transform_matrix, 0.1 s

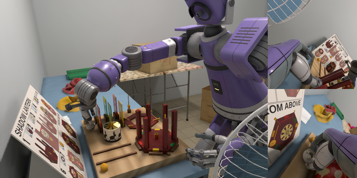R 610 -156 61, -17 -2 -98, 10 -99 0, 31, tips 15 23 124, 23 70 125, 6 69 125, -10 40 59. L 340 229 113, 56 -82 -7, -81 -57 11, 70, tips 15 -4 124, 21 -89 126, 4 -89 125, -12 -90 122. Base. Camera 697 657 486, -33 -89 -32, -93 37 -5
right matrix: 0.979 0.105 -0.175 0.610 0.103 -0.995 -0.018 -0.156 -0.176 0.000 -0.984 0.061; gripper: 0.031; thumb: 0.015 0.023 0.124; index: 0.023 0.070 0.125; middle: 0.006 0.069 0.125; ring: -0.010 0.040 0.059
left matrix: 0.131 -0.815 0.565 0.340 0.001 -0.570 -0.822 0.229 0.991 0.108 -0.073 0.113; gripper: 0.070; thumb: 0.015 -0.004 0.124; index: 0.021 -0.089 0.126; middle: 0.004 -0.089 0.125; ring: -0.012 -0.090 0.122
base: 0.000 0.000 0.000

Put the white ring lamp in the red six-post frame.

right matrix: 0.979 0.104 -0.175 0.610 0.102 -0.995 -0.018 -0.157 -0.176 -0.001 -0.984 0.101; gripper: 0.017; thumb: 0.016 0.035 0.122; index: 0.023 0.063 0.124; middle: 0.006 0.064 0.123; ring: -0.010 0.041 0.056
left matrix: 0.131 -0.815 0.565 0.340 0.001 -0.570 -0.822 0.229 0.991 0.108 -0.074 0.113; thumb: 0.015 -0.005 0.124
